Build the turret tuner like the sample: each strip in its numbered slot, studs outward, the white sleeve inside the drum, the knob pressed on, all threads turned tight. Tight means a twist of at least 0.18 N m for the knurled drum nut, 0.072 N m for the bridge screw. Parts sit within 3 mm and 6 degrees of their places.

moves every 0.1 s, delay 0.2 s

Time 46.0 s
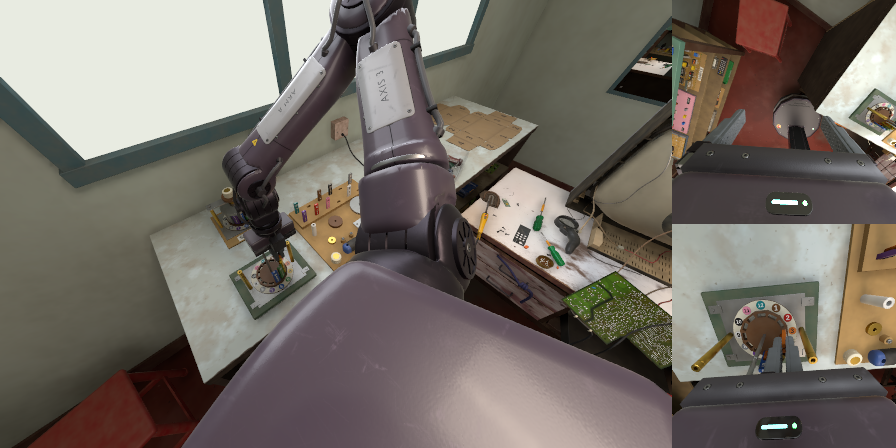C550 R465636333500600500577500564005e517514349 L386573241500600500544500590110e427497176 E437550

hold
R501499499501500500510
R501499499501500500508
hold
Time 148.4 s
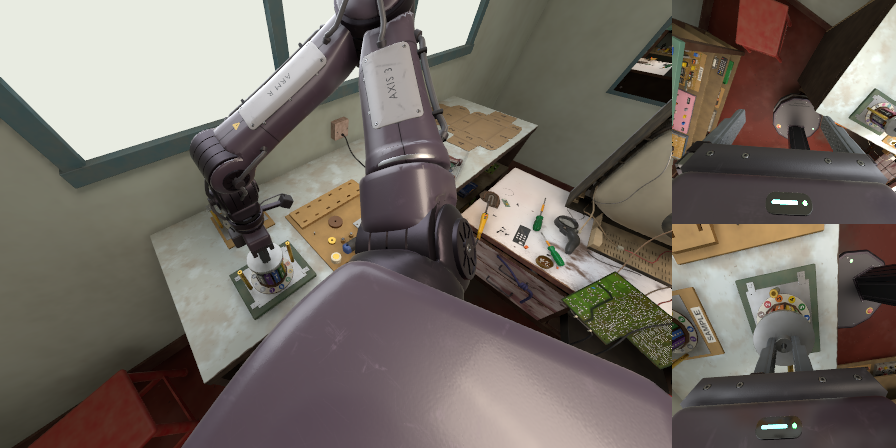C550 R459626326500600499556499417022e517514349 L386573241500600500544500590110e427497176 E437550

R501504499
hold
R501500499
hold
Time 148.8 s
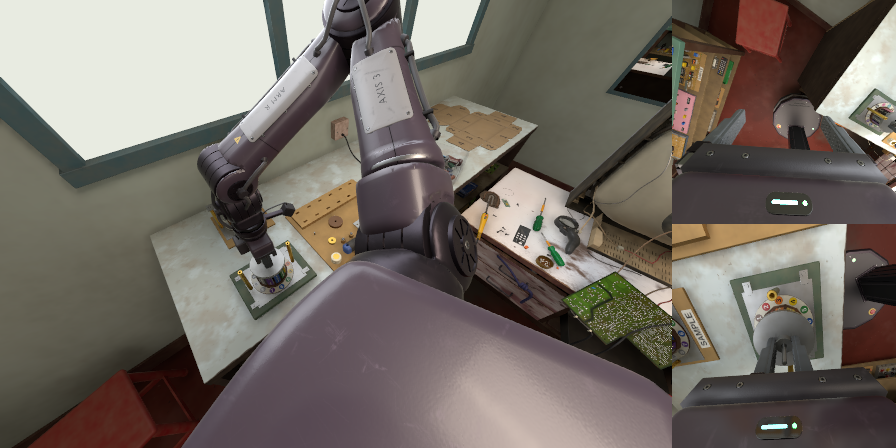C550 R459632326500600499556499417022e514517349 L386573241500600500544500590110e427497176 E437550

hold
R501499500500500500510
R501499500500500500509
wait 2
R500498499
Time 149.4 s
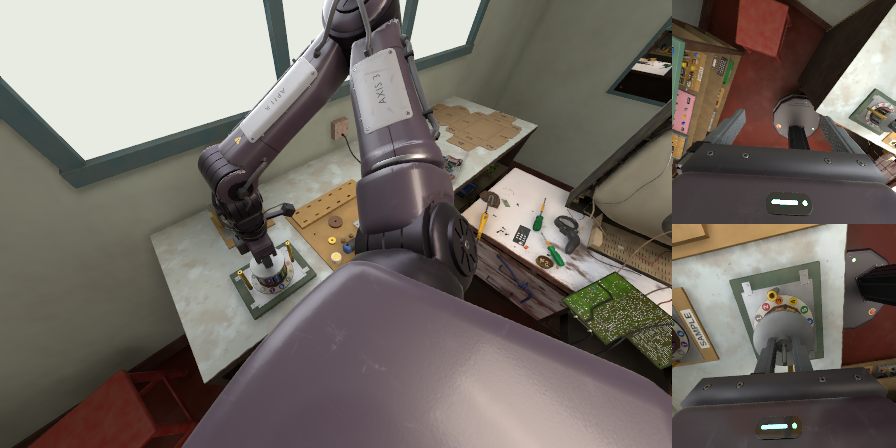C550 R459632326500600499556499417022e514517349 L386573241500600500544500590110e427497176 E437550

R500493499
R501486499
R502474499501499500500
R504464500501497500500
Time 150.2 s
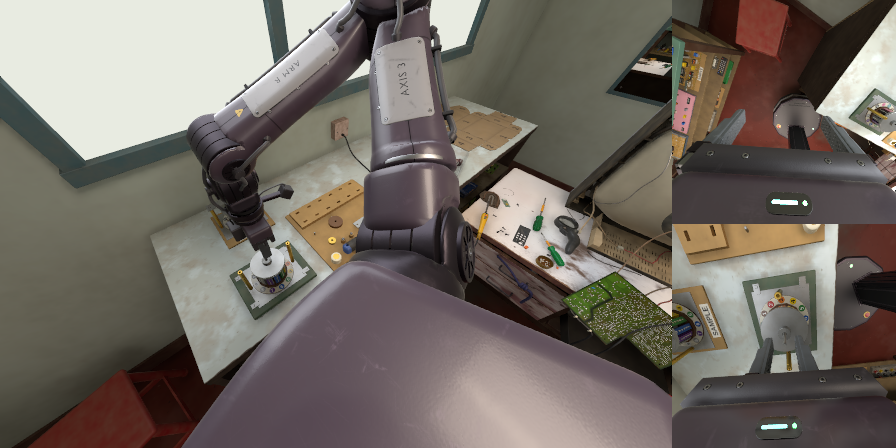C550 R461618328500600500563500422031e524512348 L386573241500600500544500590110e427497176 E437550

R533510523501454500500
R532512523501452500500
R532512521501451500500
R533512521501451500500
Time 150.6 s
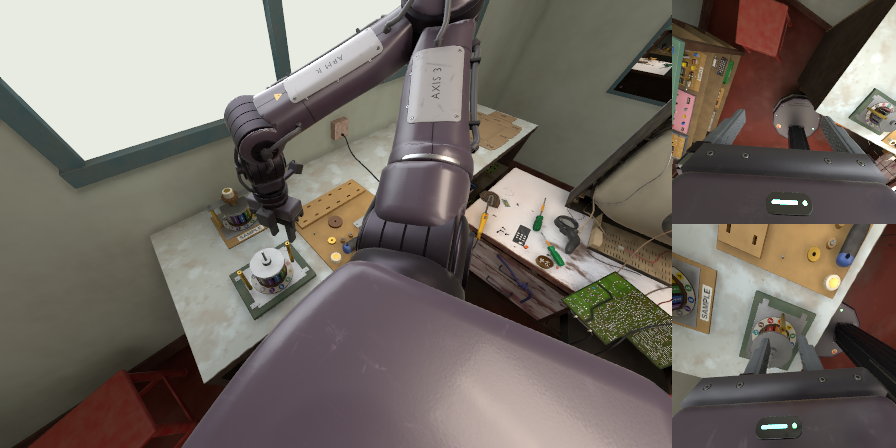C550 R473617337500600500595500468040e540515348 L386573241500600500544500590110e426497176 E437550

R533512521501451500500
R532512521500452500500e513486486
R531512521500453499500
R529513519501456500500
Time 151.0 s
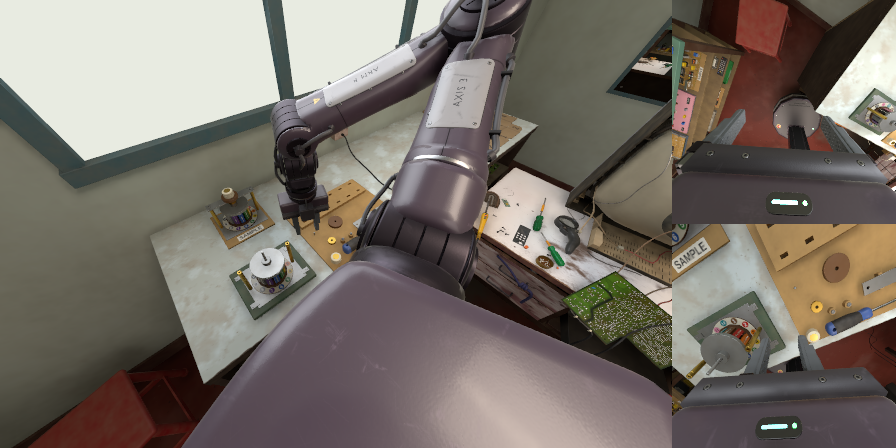C550 R486623347499600500592501540040e553518345 L386573241500600500544500590110e426497176 E437550

R523517515501466500500
R517522510501476500500
R509526505500487500500
R503528501500495500500
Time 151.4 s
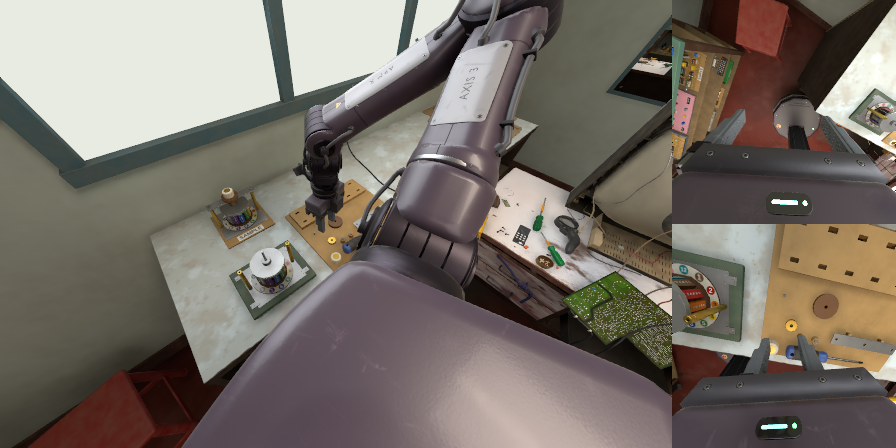C550 R498629356500600500551500586040e555512341 L386573241500600500544500590110e426497176 E437550

R501528499
R501525498
R501517498
R500510498
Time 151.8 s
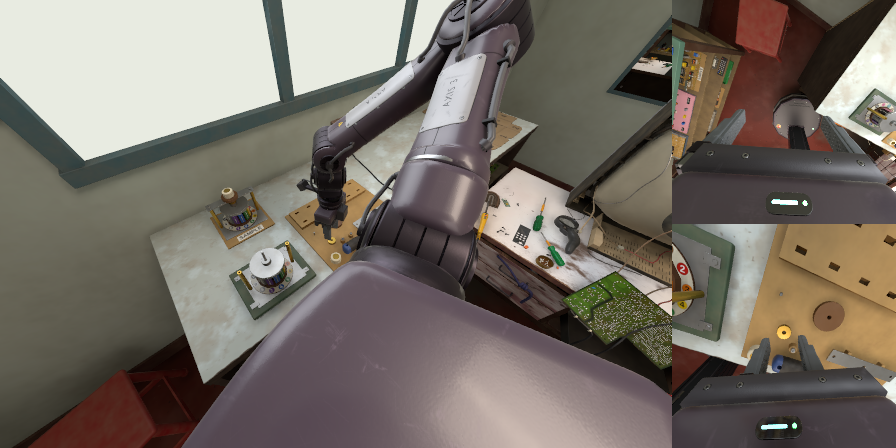C550 R500640357500600499540500592040e552519346 L386573241500600500544500590110e426497176 E437550

R500504499
hold
hold
R501503499
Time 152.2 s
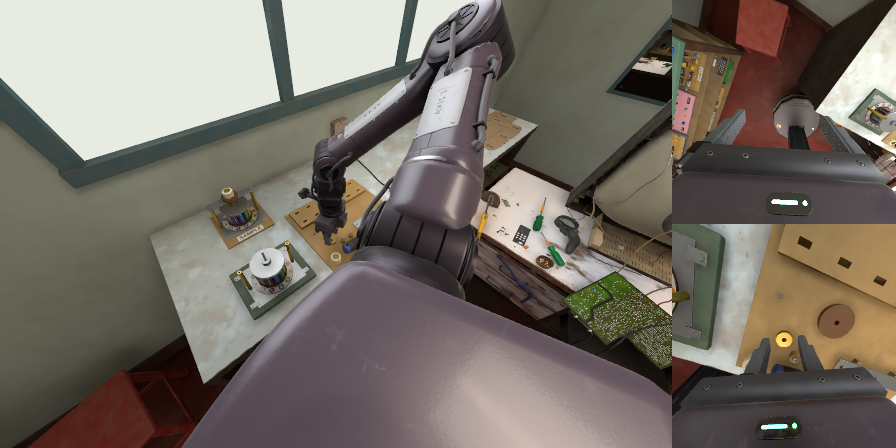C550 R500648357500600500540500592040e552524349 L386573240500600500544500590110e426497175 E437550

R501506499
R501508498
R501507498
R501505498
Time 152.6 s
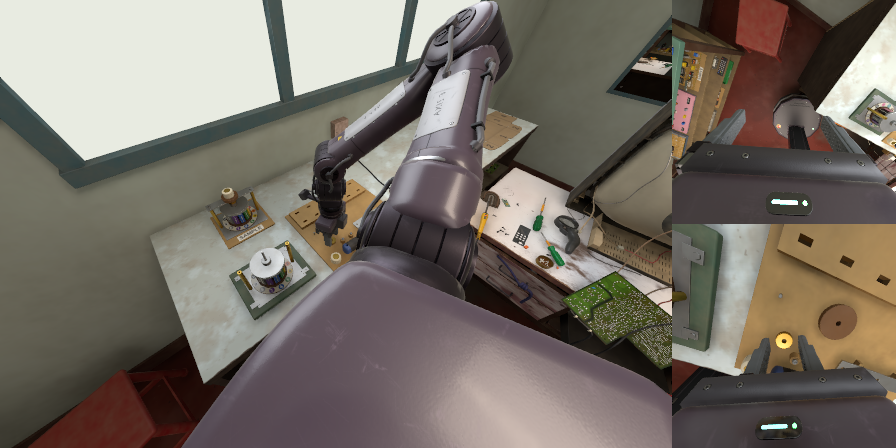C550 R501649357500600500540500592040e552525349 L386573241500600500544500590110e426497176 E437550

R501501499501499500478
hold
hold
hold
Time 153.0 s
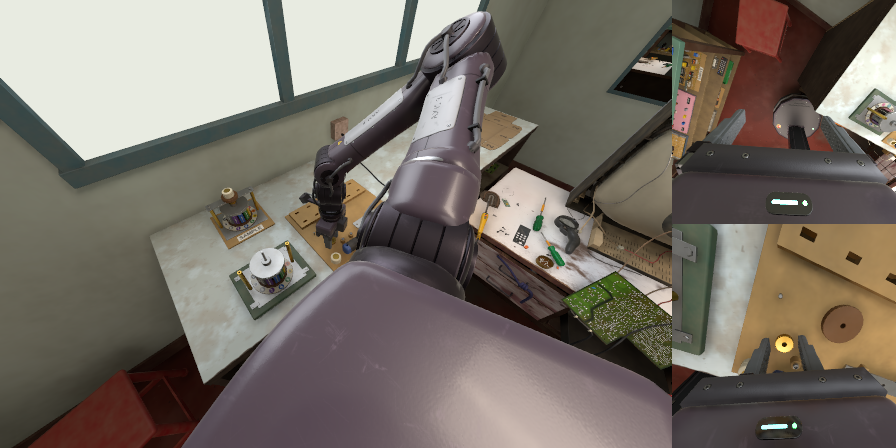C550 R501652357500600500540500592040e552527350 L386573241500600500544500590110e426497175 E437550

hold
hold
hold
R500496499
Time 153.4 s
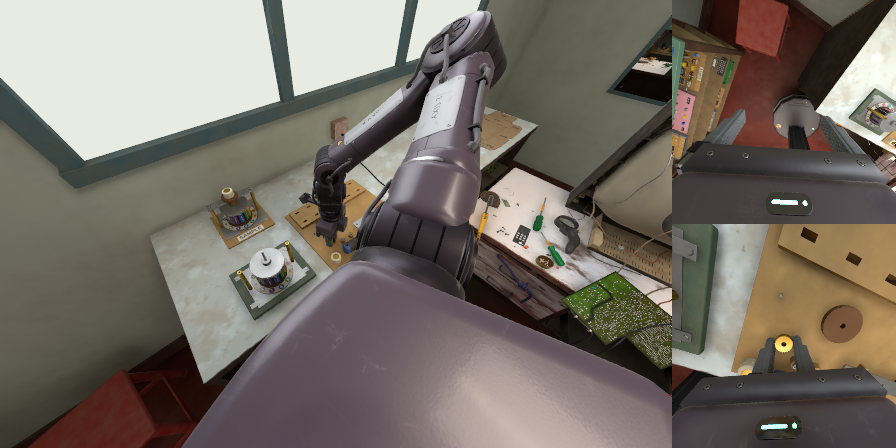C550 R501652357500600500539500592025e551527350 L386573241500600500544500590110e426497176 E437550

R500491499500500501492
R501480499
R500470497500499500500
R495462494500492500500
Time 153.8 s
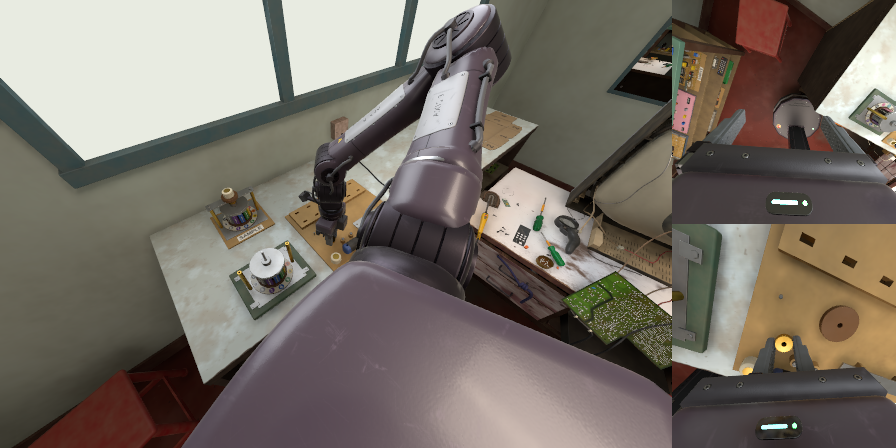C550 R501649357499600500539500592025e552525349 L386573240500600500544500590110e426497175 E437550

R489459490500484500500
R481465485500473499500
R475473481500463499500e485488498
R471478478500457500500e479489500
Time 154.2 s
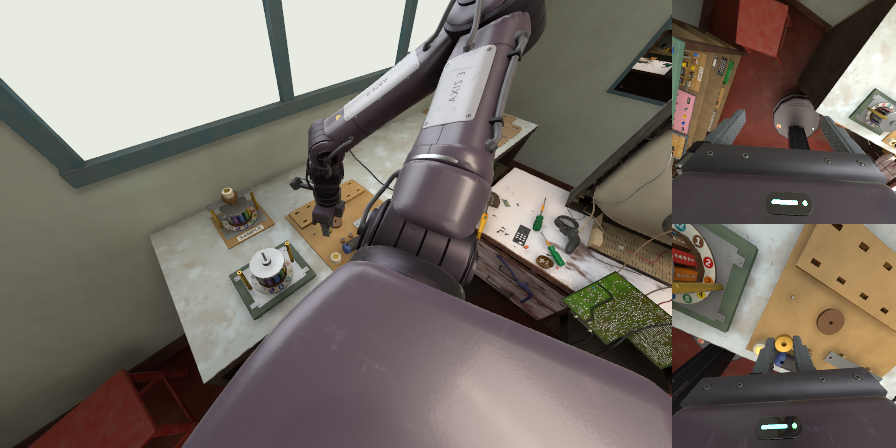C550 R497633355499600501523500597025e552514343 L386573240500600500544500590110e426497176 E437550

R469481476500454500500e476489501
R468482475499454500500e472488500
R468481475499453500500
R467481475500453500500e473493501
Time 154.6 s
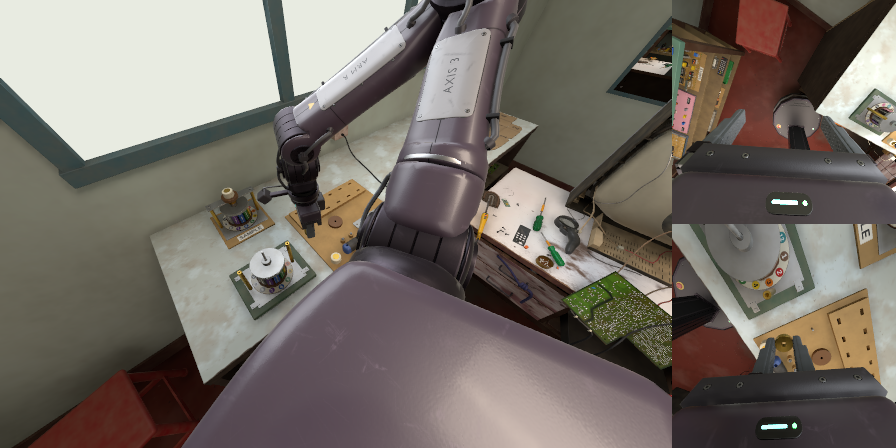C550 R484624345500600500458500591025e545508342 L386573241500600500544500590110e426497176 E437550

R468481475500453500500e476500505
R468482476499454501500e476502505
R469484477499456501500e474501503
R474491480500462500500e474504504
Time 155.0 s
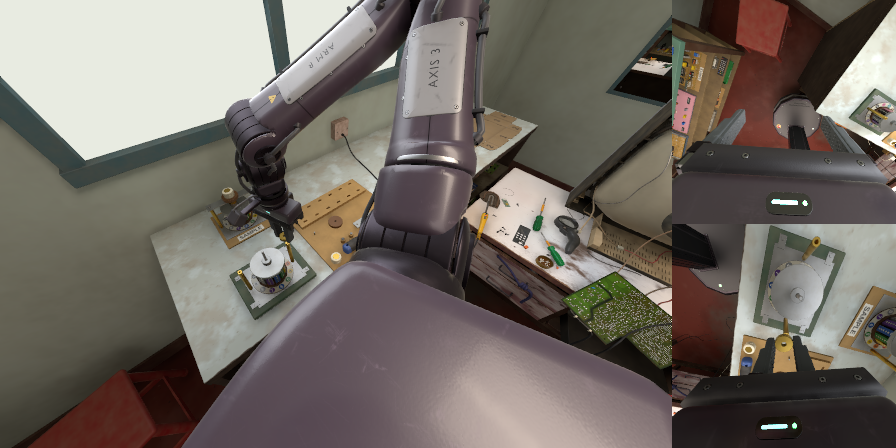C550 R470616335501600500409500541025e534505342 L386573241500600500544500590110e426497176 E437550

R480499484500471500500e475503502
R488507490500482501500e480502501
R495511496500491501500e485503502
R499509498e491506504
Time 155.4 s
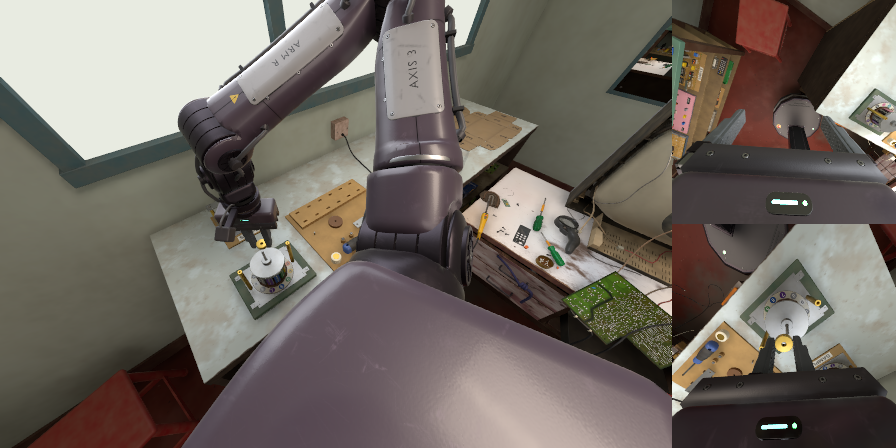C550 R460613327501600500400501493025e523506343 L386573241500600500544500590110e427497176 E437550

R501506499e495507504
Re497505503
hold
hold
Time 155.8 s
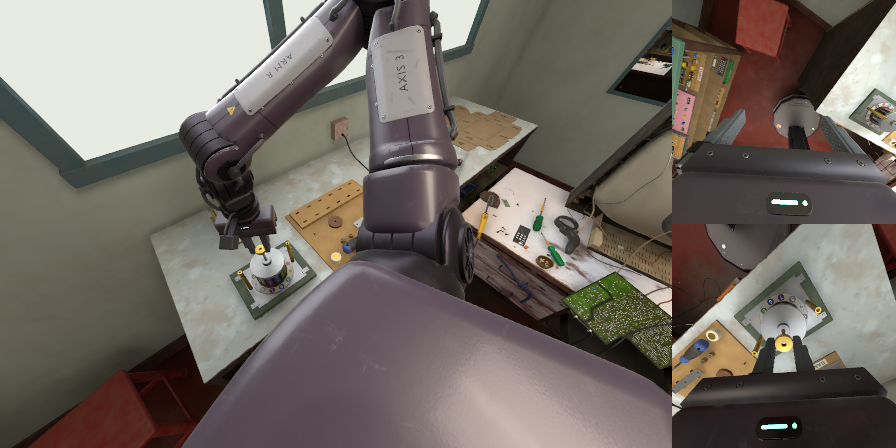C550 R458618326500600500401500485025e520508345 L386573241500600500544500590110e426497175 E437550

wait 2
R501500499
R501502499
R501503499
R501504499
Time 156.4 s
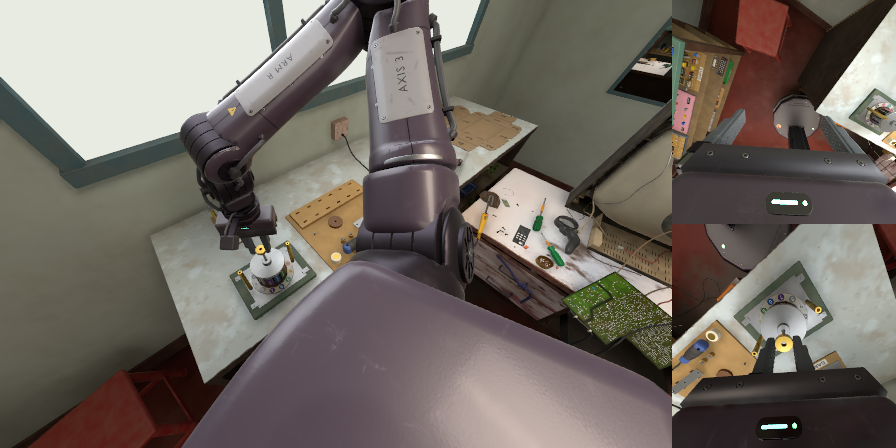C550 R458618326500600500401500486025e520509345 L386573241500600500544500590110e426497176 E437550

R501504499
R501503499
hold
R500499499
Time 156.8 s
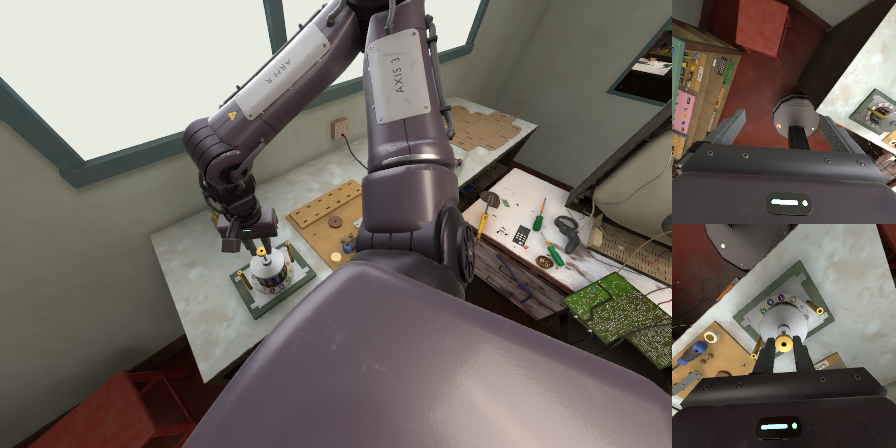C550 R458620326500600500401500486025e519509345 L386573241500600500544500590110e426497176 E437550

hold
hold
hold
R501502499
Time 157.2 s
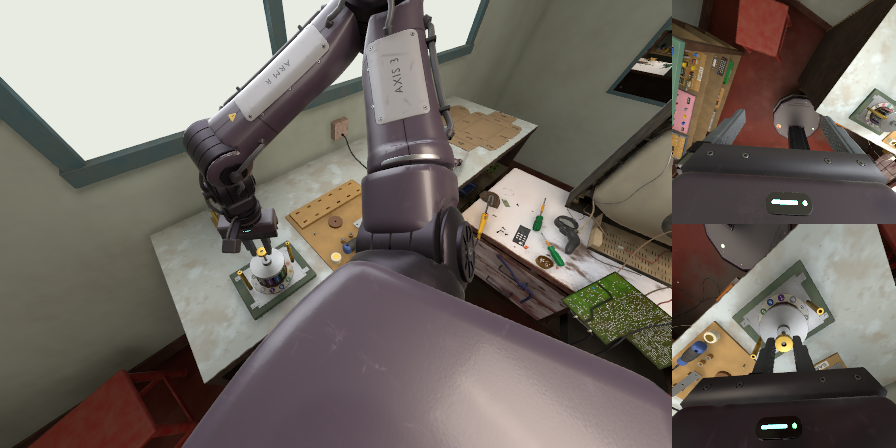C550 R458620326500600500401500486025e519509345 L386573241500600500544500590110e426497176 E437550

R501505499
R501510499
R501513499
R500513499
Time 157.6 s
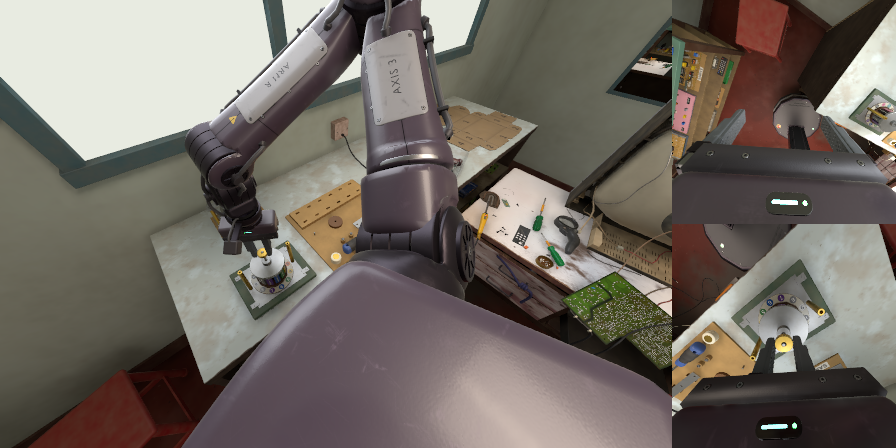C550 R458622326500600500401500486025e518510346 L386573241500600500544500590110e426497176 E437550

R500510499
R500506499
R501503499
hold
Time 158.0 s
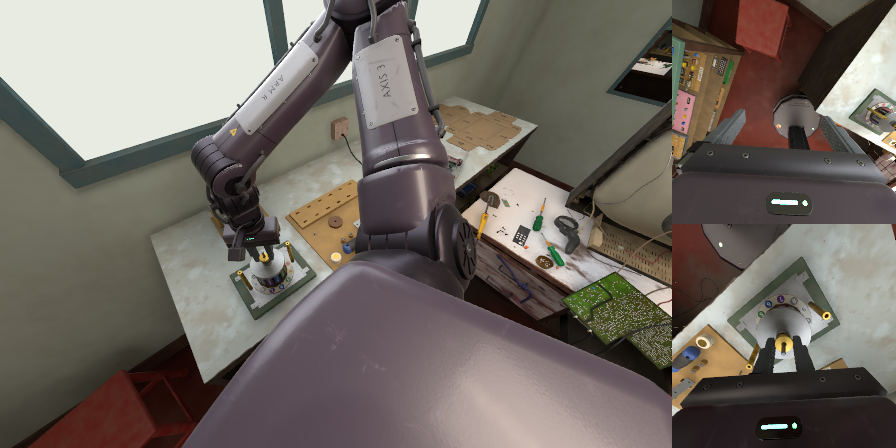C550 R458628326500600500401500486025e515512346 L386573241500600500544500590110e426497175 E437550

hold
R500499499500504500490
R500499499500525500500
R500499499500547500500
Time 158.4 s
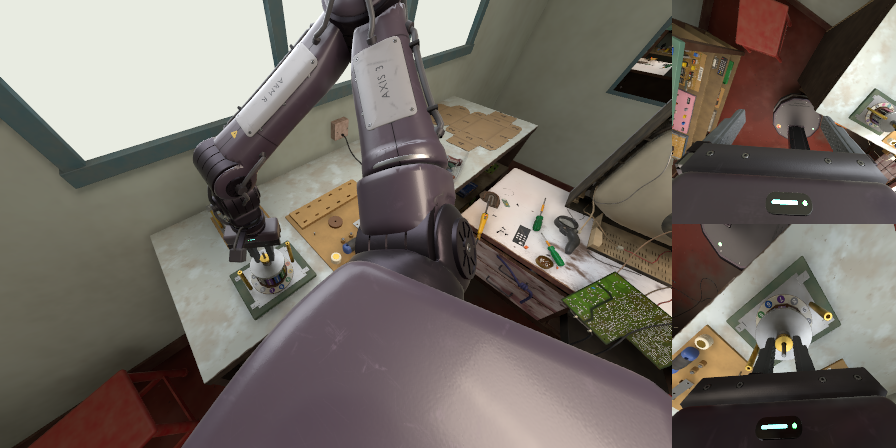C550 R458628326500600500401500486025e514512347 L386573241500600500544500590110e426497176 E437550

R500499499500557500500
R500499499500559500500e502513507
R500499499500559500500
R500499499500559500500
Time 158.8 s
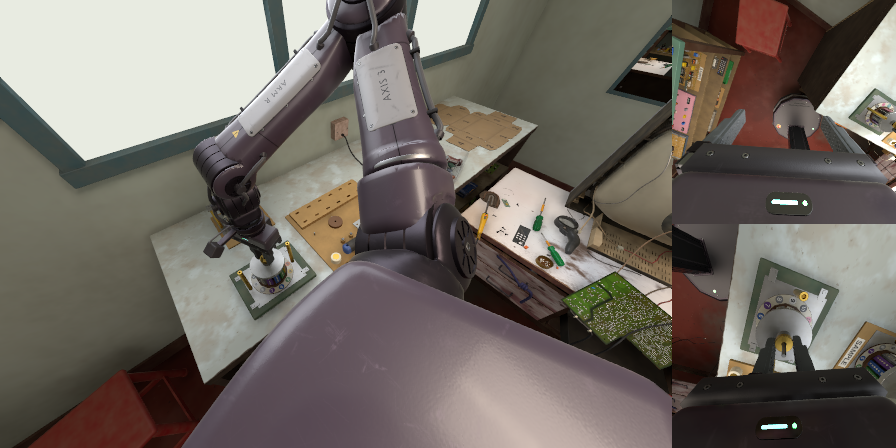C550 R458628326500600500415500553025e515515348 L386573241500600500544500590110e426497176 E437550

R500499499500559500500
R500499499500559500500e500511505
R500499499500559500500
R500499499500559500500
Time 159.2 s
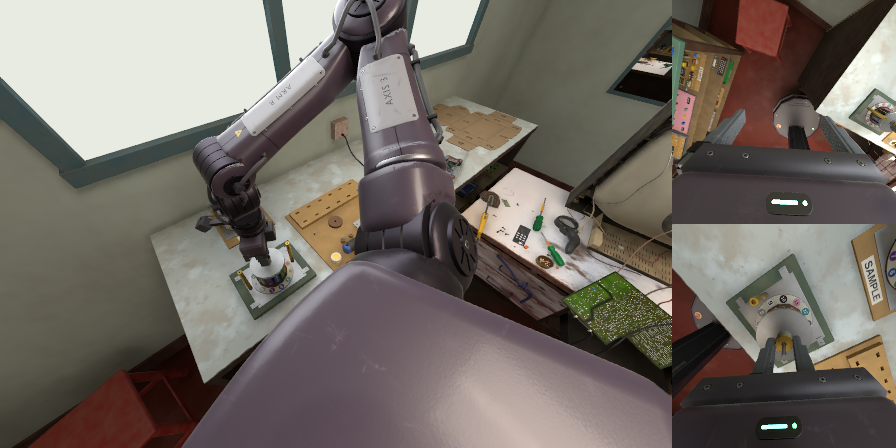C550 R458628326500600500487500599025e517519351 L386573241500600500544500590110e426497176 E437550

R500499499500560500500
R500499499500559500500e500509504
R500499499500559500500
R500499499500559500500
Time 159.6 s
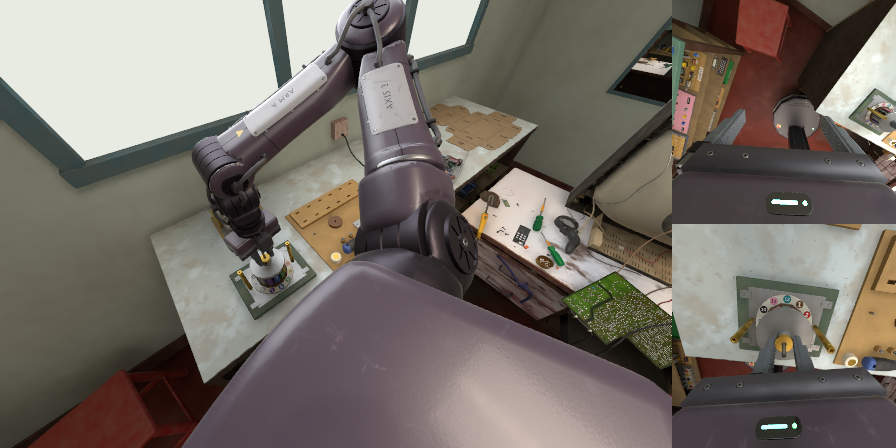C550 R458628326500600500570500572025e518523353 L386573241500600500544500590110e426497176 E437550

R500499499500559500500e497498499
R500499499500559500500
R500499499500559500500
R500499499500559500500
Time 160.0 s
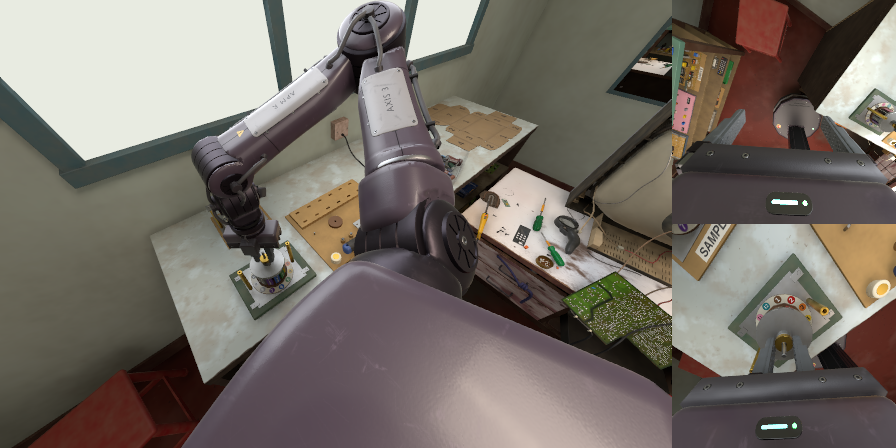C550 R458628326500600500600500491025e518525354 L386573241500600500544500590110e426497176 E437550

R500499499500559500500e497498499
R500499499500560500500
R500499499500559500500
R500499499500559500500e497498499
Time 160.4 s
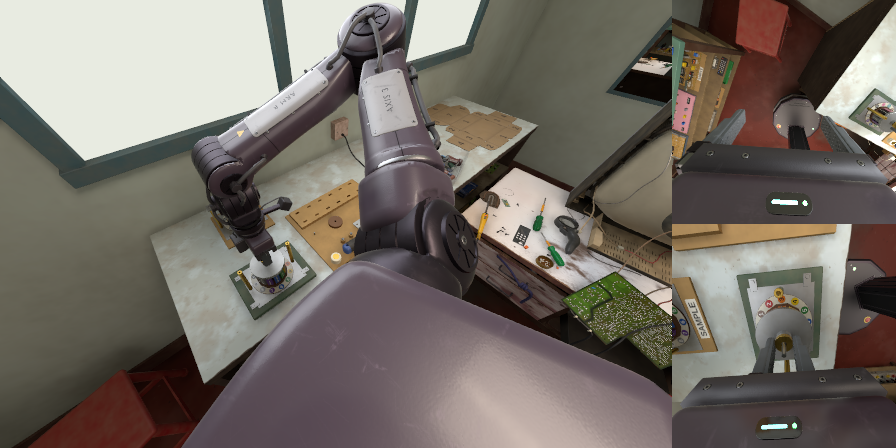C550 R458628326500600500555500417025e518525354 L386573241500600500544500590110e426497176 E437550

R501499499500559500500
R501499499500556500510
R501499499500540500508
R500499499500522500500
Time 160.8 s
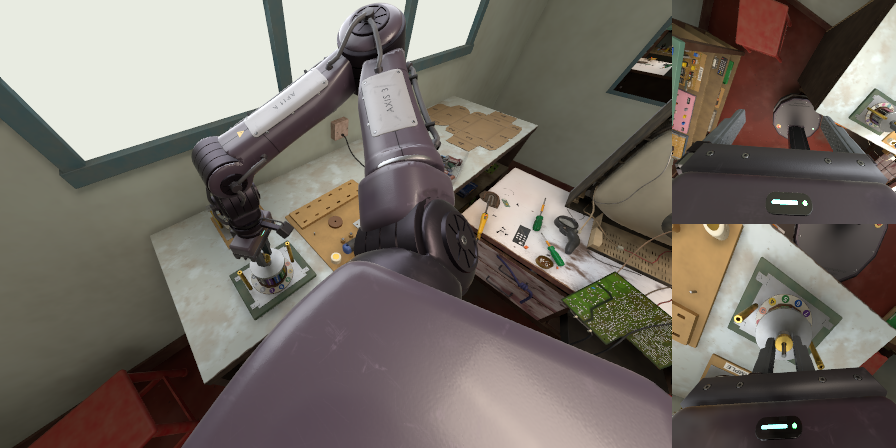C550 R458628326500600500470500405025e518525354 L386573241500600500544500590110e426497176 E437550

R500499499500510500500
hold
hold
hold
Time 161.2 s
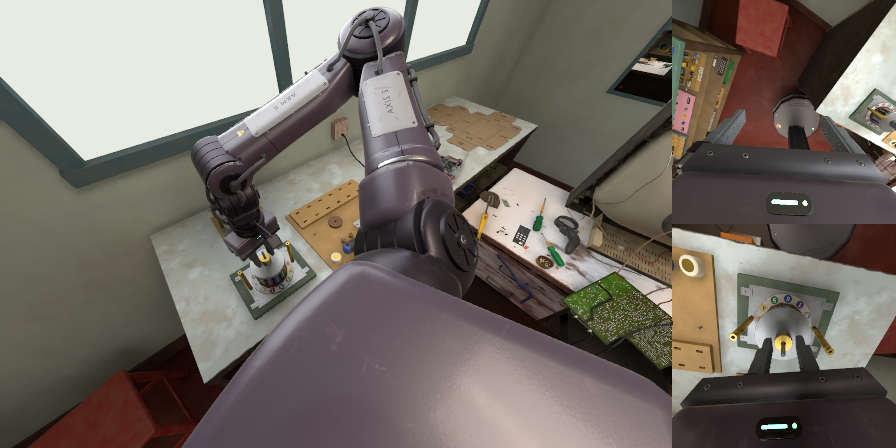C550 R458628326500600500442500418033e519526354 L386573241500600500544500590110e426497176 E437550

hold
R502500499500476500500
R501500499500453500500
R500499499500445500500
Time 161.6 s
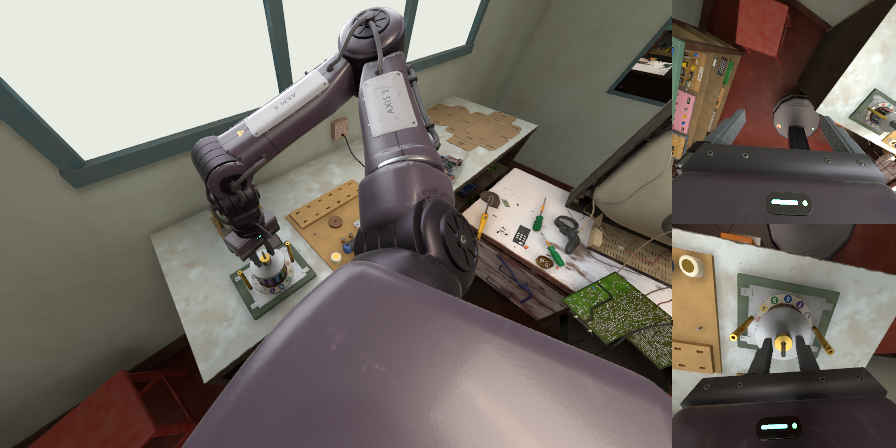C550 R458628326500600500442500418033e519526354 L386573241500600500544500590110e426497176 E437550

R501498499500445500500
R501499499500444500500
R501499499500444500500e496495497
R501499499500445501500
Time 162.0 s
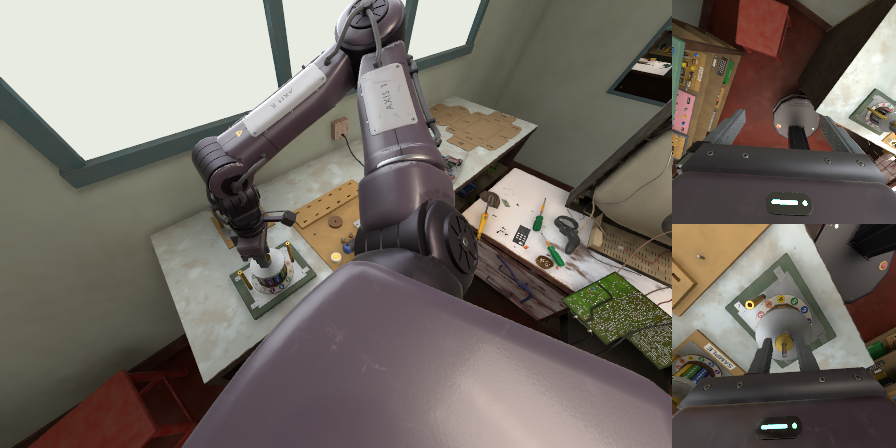C550 R458628326500600500525500403033e518523353 L386573241500600500544500590110e427497176 E437550

R500499499500445501500
R501499499501444500500
R500499499500444500500
R501499499500445500500
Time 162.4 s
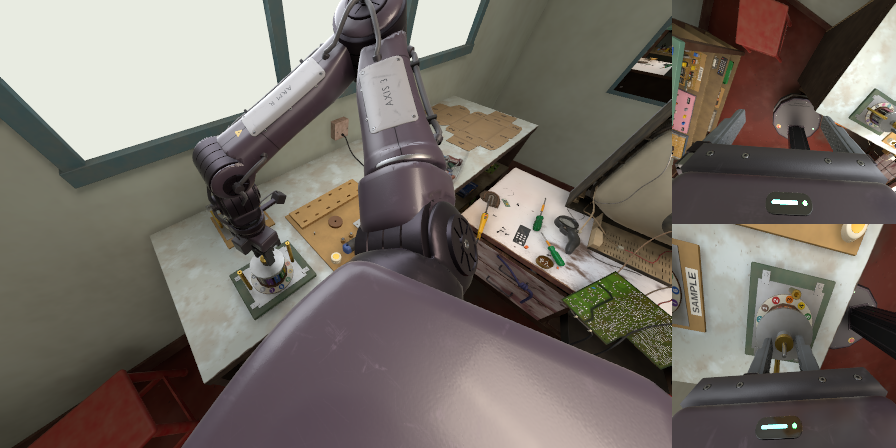C550 R458628326500600500589500454033e517520351 L386573241500600500544500590110e426497176 E437550

R501499499500445500500
R501499499500444500500
R501499499500445501500e498497498
R501499499500445501500e500505503
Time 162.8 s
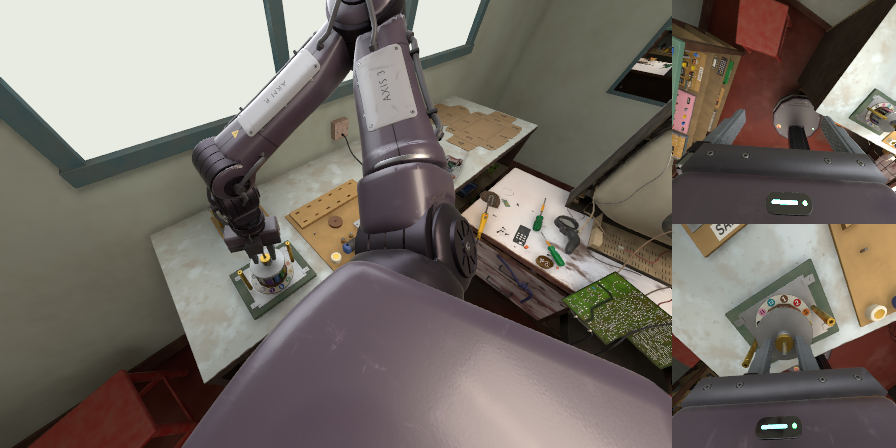C550 R458628326500600500593500536033e515515349 L386573241500600500544500590110e427497176 E437550

R501500499500444500500
R500500500500445500500e496499499
R500499500500445500500e499503501
R501499499500445500500
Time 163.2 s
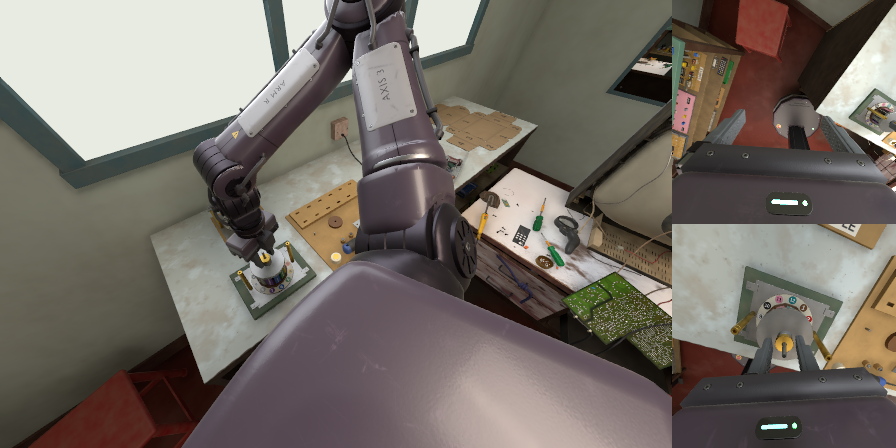C550 R458629326500600500535500594033e515514348 L386573241500600500544500590110e426497175 E437550

R501499499500444501500e498500499
R501499499500444501500e499502501
R501500499500445500500
R501499499500445500500e497502501
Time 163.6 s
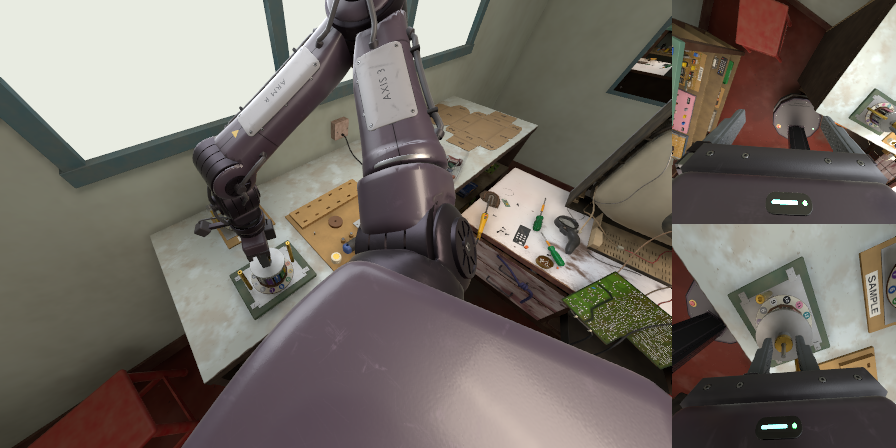C550 R458628326500600500454500589033e515514348 L386573241500600500544500590110e427497176 E437550

R500499499500444500500e499503502
R501500499500444500500
R501499500500448500467
R501498499500462500500
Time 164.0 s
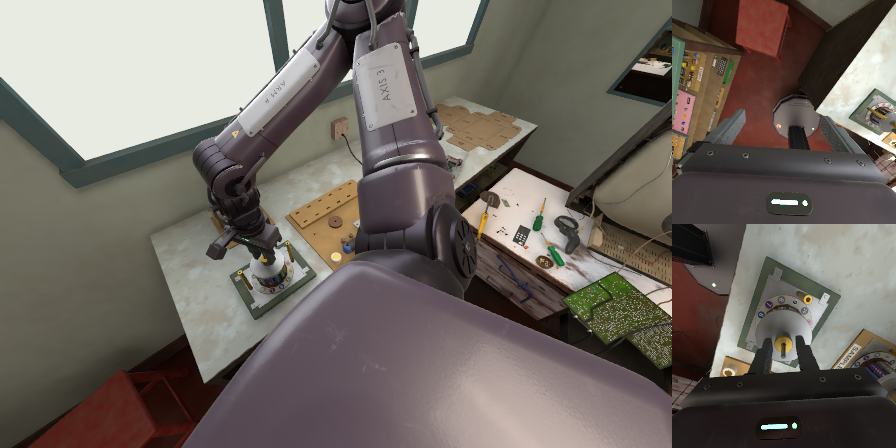C550 R458628326500600500406500535033e515515348 L386573241500600500544500590110e427497176 E437550

R501499499500478500500
R500499499500491500500
hold
hold
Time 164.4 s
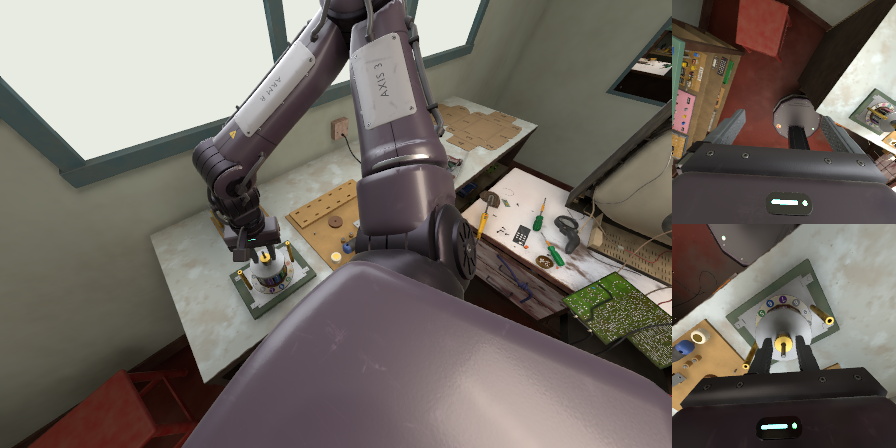C550 R458628326500600500403500476030e514511346 L386573241500600500544500590110e427497176 E437550

hold
hold
R500499499500500501500
hold
hold
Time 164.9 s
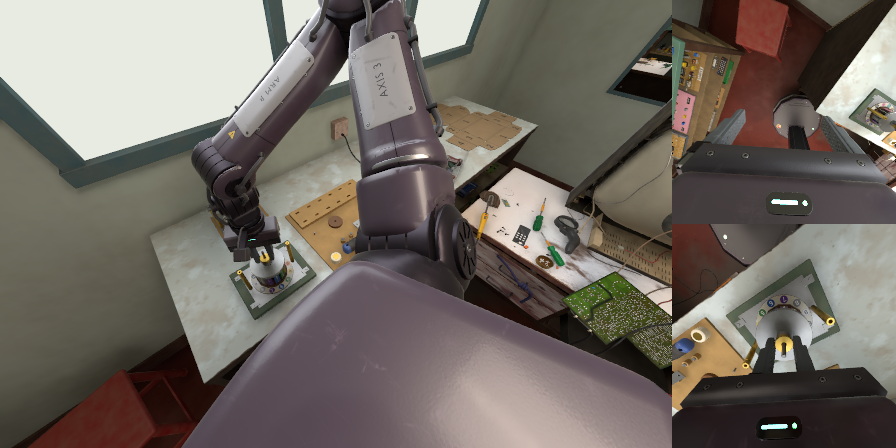C550 R458628326501600500403501476025e513511346 L386573241500600500544500590110e426497176 E437550

R500500499500523501500e502508506
R500500499500547501500
R500500499500555500500
R500500499500556500500
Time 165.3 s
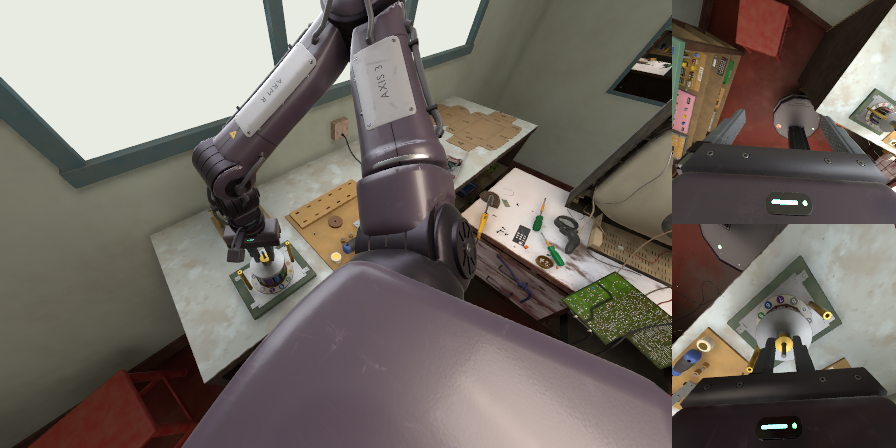C550 R458628326501600500400501499025e514512347 L386573241500600500544500590110e426497176 E437550

R500500499501556501500
R500500499501556500500e502512507
R500500499500556500500
R500500499500555501500
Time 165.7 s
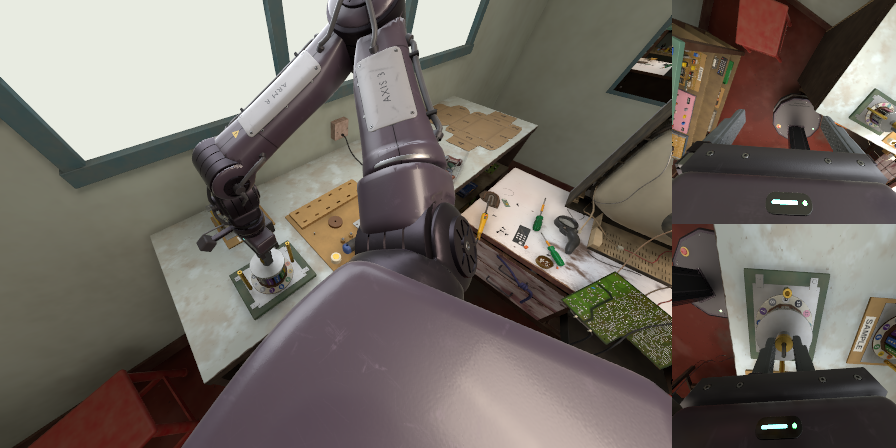C550 R458628326500600500433500574025e515516349 L386573241500600500544500590110e426497176 E437550

R500500499500555501500
R500500499500556500500
R500500499500556500500e500509504
R500500499500555500500
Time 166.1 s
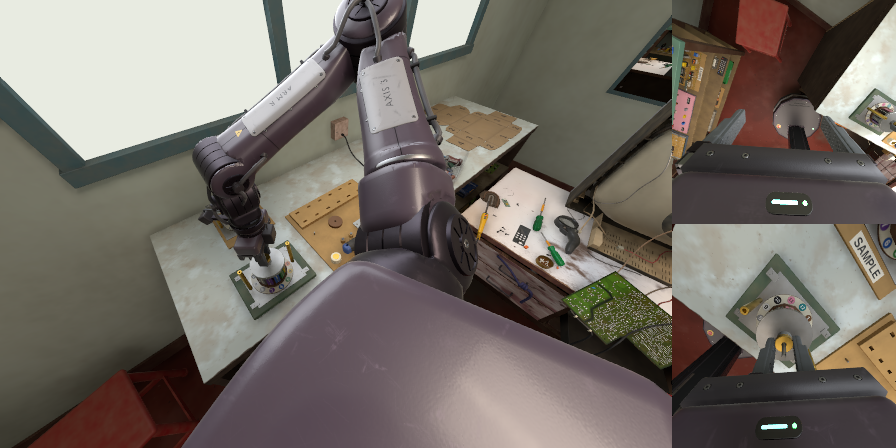C550 R458628326500600500510500599025e517520352 L386573241500600500544500590110e426497176 E437550

R500500499500555500500
R500500499500556500500e500509504
R500500499500556500500
R500500499500556500500
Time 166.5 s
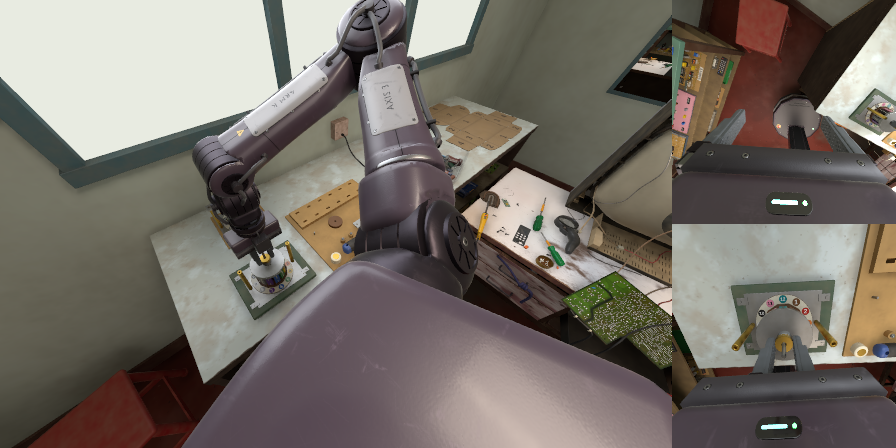C550 R458628326500600500581500559025e518523353 L386573241500600500544500590110e426497176 E437550

R500500499500555500500e495497498
R500500499500555499500
R500500499500556499500
R500500499500556500500e496498498
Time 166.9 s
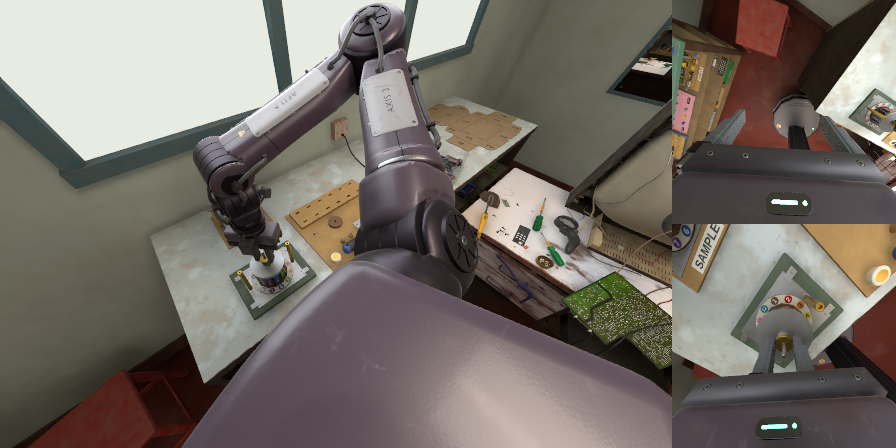C550 R458629326500600500598500479025e519525354 L386573241500600500544500590110e426497176 E437550

R500500499500555500500
R500500499500555500500
R500500499500556500500
R500500499500556500500e497497499
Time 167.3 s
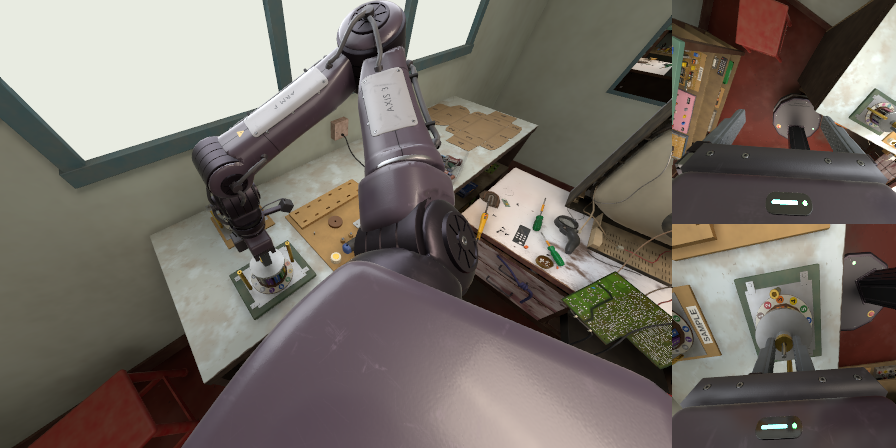C550 R458628326500600500550500413025e518525354 L386573241500600500544500590110e426497176 E437550

R500500499500555500500
R500500499500553500510
R500500499500538500508
R500500499500521500500
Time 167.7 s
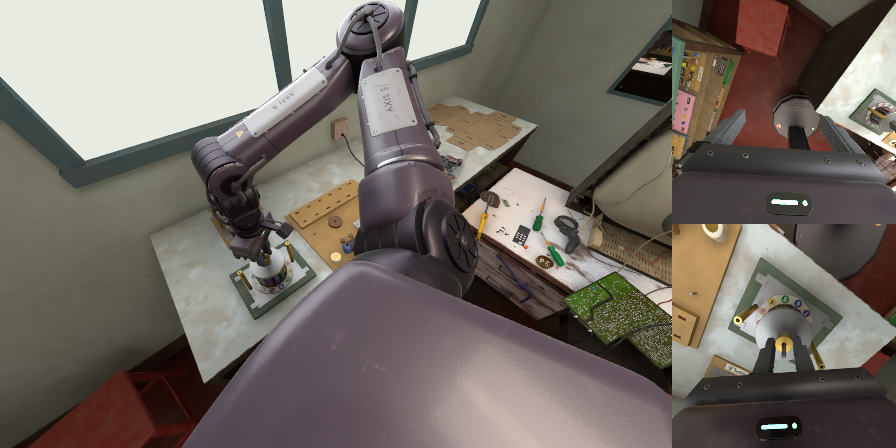C550 R458628326500600500479501402025e518525354 L386573241500600500544500590110e426497176 E437550

R500500499500510500500
hold
hold
hold
